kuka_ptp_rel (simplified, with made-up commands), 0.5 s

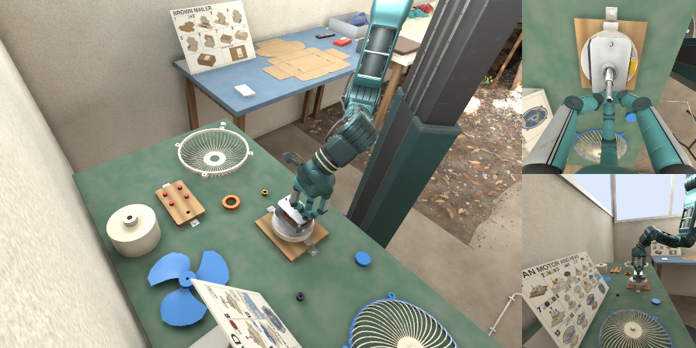R joints -74 2 107 -33 -86 -125, 227 313 903, -1 2 -100, -97 -26 0, 0, tips 0 -8 152, 6 3 152, -6 3 152. Torso joints 786. Base. Camera 342 790 1479, 2 -72 -69, -100 -7 5

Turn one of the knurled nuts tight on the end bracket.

PTP_REL {A1 -0.63, A2 6.89, A3 -7.67, A4 -5.59, A5 -20.92, A6 26.77}
GRIP(10.3)
SET_thumb({thumb_x 0.0, thumb_y 12.1, thumb_z -6.3})
SET_index({index_x -14.8, index_y -7.9, index_z -10.6})
SET_middle({middle_x 14.7, middle_y -8.8, middle_z -10.6})
